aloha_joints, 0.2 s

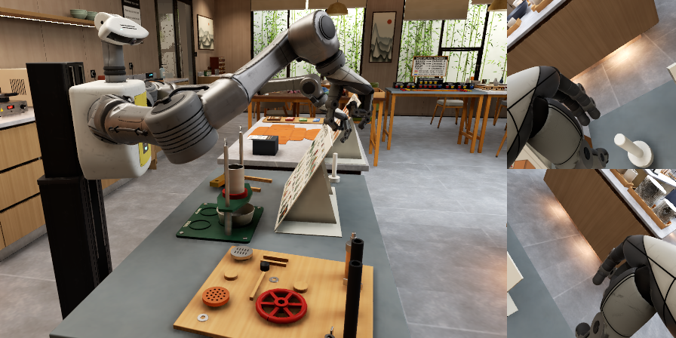R joints 63 79 -32 106 81 -83 31, 657 -395 332, 0 1 -100, 98 18 0, 36, tips 13 15 126, 16 86 128, 7 47 80, -11 44 71. L joints 83 44 -65 53 -102 61 -165, 837 173 176, -1 0 -100, -98 20 1, 39, tips 14 -23 134, 25 -78 136, 7 -79 135, -11 -43 72. Torso joints 600. Base. Camera 323 -1226 492, 12 95 -29, 99 -13 -1
[1.446, 0.762, -1.126, 0.919, -1.784, 1.056, -2.872, 0.38, 0.014, -0.023, 0.134, 0.025, -0.078, 0.136, 0.007, -0.079, 0.135, -0.011, -0.043, 0.072, 1.105, 1.373, -0.557, 1.855, 1.419, -1.446, 0.548, 0.34, 0.013, 0.015, 0.126, 0.016, 0.086, 0.128, 0.007, 0.047, 0.080, -0.011, 0.044, 0.071, 0.600, 0.000, 0.000, 0.000]

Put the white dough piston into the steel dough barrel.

[1.427, 0.759, -1.132, 0.925, -1.794, 1.032, -2.864, 0.38, 0.014, -0.023, 0.134, 0.025, -0.078, 0.136, 0.007, -0.079, 0.135, -0.011, -0.043, 0.072, 1.105, 1.374, -0.557, 1.856, 1.419, -1.446, 0.548, 0.35, 0.013, 0.015, 0.126, 0.016, 0.086, 0.128, 0.007, 0.047, 0.080, -0.011, 0.044, 0.071, 0.600, 0.000, 0.000, 0.000]
